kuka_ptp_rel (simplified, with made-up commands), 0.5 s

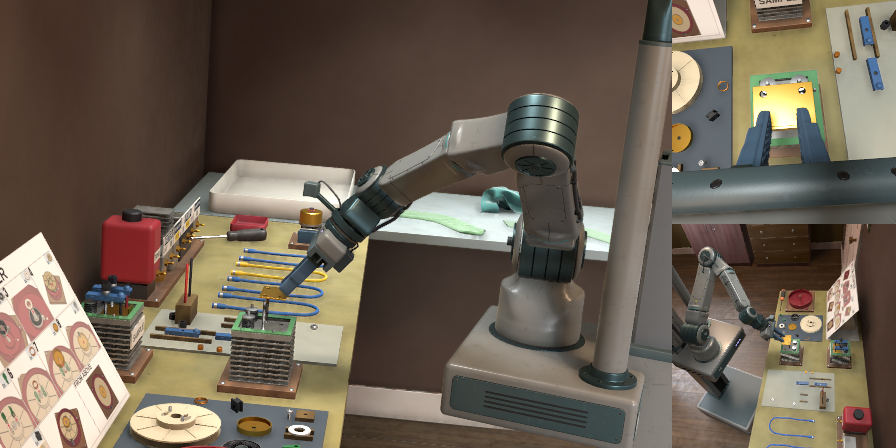R joints -99 53 -91 143 111 47 98, 458 177 999, 61 18 -77, 28 -96 -1, 23. Torso joints 542. Base. Camera -163 1778 1533, 31 -92 -24, -94 -34 8

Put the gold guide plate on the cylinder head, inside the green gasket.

PTP_REL {A1 0.45, A2 0.57, A3 0.89, A4 0.21, A5 1.34, A6 0.13, A7 -0.64}
GRIP(17.8)
